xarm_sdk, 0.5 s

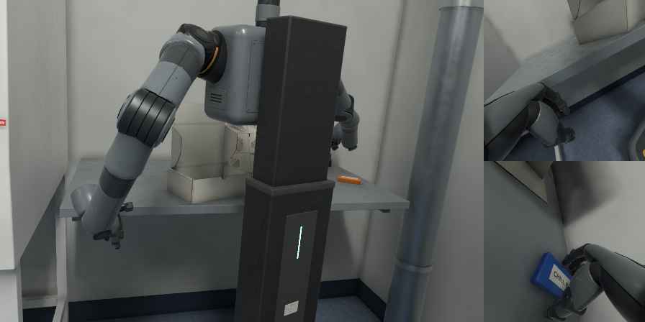R 493 -735 820, 21 -37 -91, 91 40 4, 80, tips 17 -1 124, 28 96 125, 6 97 125, -17 97 121. L 219 341 719, 8 -28 -96, -93 32 -17, 28, tips 16 -25 124, 25 -68 125, 6 -69 125, -15 -69 121. Base. Camera -845 670 1224, 80 -56 -22, -56 -83 8
right.set_servo_cartesian([492.5, -735.4, 819.5, 177.2, 24.8, 112.7])
right.set_gripper_position(712)
right.move_thumb(16.9, -0.8, 124.0)
right.move_index(28.0, 95.5, 124.9)
right.move_middle(5.6, 96.8, 124.5)
right.move_ring(-17.1, 97.1, 121.4)
left.set_servo_cartesian([219.0, 340.6, 719.3, -170.0, -13.7, -111.6])
left.set_gripper_position(244)
left.move_thumb(16.4, -24.6, 124.0)
left.move_index(25.4, -68.1, 124.6)
left.move_middle(5.6, -69.1, 124.8)
left.move_ring(-14.6, -69.0, 120.9)
base.move(0.0, 0.0, 0.0)

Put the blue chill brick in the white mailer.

right.set_servo_cartesian([492.3, -735.6, 819.5, 177.2, 24.8, 112.6])
right.set_gripper_position(614)
right.move_thumb(17.0, 4.8, 123.7)
right.move_index(27.6, 91.0, 124.7)
right.move_middle(5.6, 91.9, 124.5)
right.move_ring(-16.9, 91.1, 121.4)
left.set_servo_cartesian([219.0, 340.6, 719.2, -170.0, -13.7, -111.6])
left.set_gripper_position(243)
left.move_thumb(16.5, -24.6, 124.1)
left.move_index(25.3, -68.2, 124.6)
left.move_middle(5.6, -69.2, 124.7)
left.move_ring(-14.3, -68.2, 120.9)
base.move(0.1, 0.0, 0.0)
